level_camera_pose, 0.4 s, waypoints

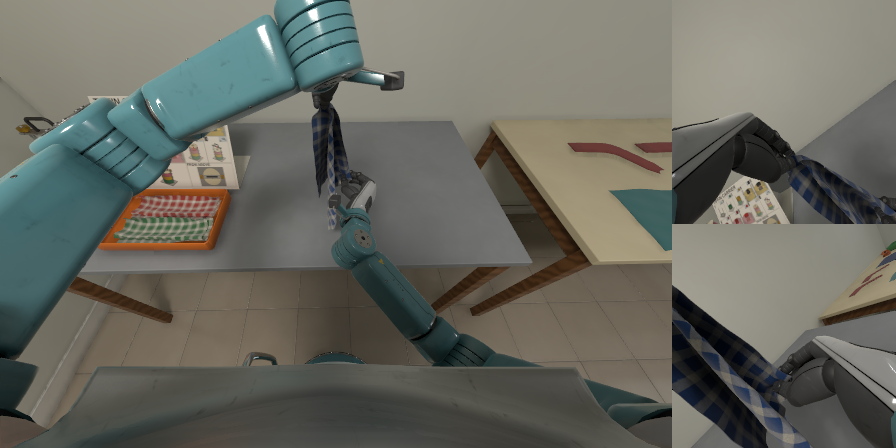R 22 410 432, -51 21 84, 85 0 52, 0, tips 17 47 122, 23 55 125, 4 50 124. L -25 214 426, -6 93 37, 15 37 -92, 0, tips 17 -47 122, 22 -58 127, 5 -48 123. Base. Head 0 55. Camera 611, 0 82 57, 100 0 0
R506602358449521584585500552000t500500500i500500500m500500500 L494554357494593537515537408000t500500500i500500500m500500500 B500500500 E500500

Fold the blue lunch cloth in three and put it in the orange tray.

Rt502521489i497480491m500494497 Lt502478488i497524489m500504498
